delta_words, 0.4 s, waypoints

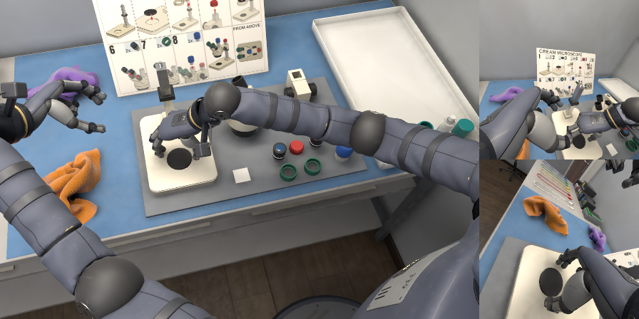R -126 815 506, 0 100 0, -99 0 16, 66, tips 15 6 124, 24 87 125, 7 87 125, -10 40 66, -22 39 59. L -255 624 476, 73 67 15, 20 0 -98, 56, tips 15 -12 124, 24 -82 125, 7 -82 125, -10 -40 66, -21 -39 59. Base. Camera 1671, 2 86 52, 100 -2 0

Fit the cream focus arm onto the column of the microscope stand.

R up 9 close 1t500501500i500500500m500500500r500500500l500500500 L right 0 open 1t500500500i500500500m500500500r500500500l500500500 B500500500
